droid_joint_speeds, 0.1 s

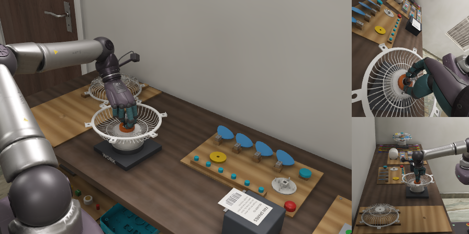R joints -72 63 -69 75 24 92 111, 489 212 115, 0 1 -100, -25 -97 -1, 23, tips 14 26 125, 24 64 126, 6 63 126, -10 43 56, -22 41 51. Torso joints 636. Base. Camera -205 -542 751, 67 53 -52, 64 -77 3

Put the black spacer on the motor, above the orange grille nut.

[0.00, 0.00, 0.00, 0.00, 0.00, 0.00, 0.00, 0.67, 0.002, 0.018, 0.001, 0.000, 0.013, -0.010, 0.000, 0.000, 0.000, 0.000, 0.017, 0.025, 0.000, 0.000, 0.000, 0.000, 0.000, 0.000, 0.00]
